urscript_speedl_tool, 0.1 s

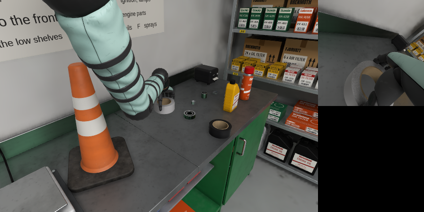R 5 516 958, 0 100 0, 23 0 97, 96, tips 16 -10 123, 27 111 120, 5 112 124, -16 108 121, -40 101 104. Base. Camera 645, -2 48 88, 100 3 0

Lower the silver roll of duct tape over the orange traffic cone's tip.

speedl(in_tool([0.005, 0.000, -0.098, 0.00, 0.00, 0.00]), a=5)
rq_move(12)
set_thumb([0.000, 0.000, 0.000])
set_index([0.000, 0.000, 0.000])
set_middle([0.000, 0.000, 0.000])
set_ring([0.000, 0.000, 0.000])
set_little([0.000, 0.000, 0.000])
set_base([0.000, 0.000, 0.00])
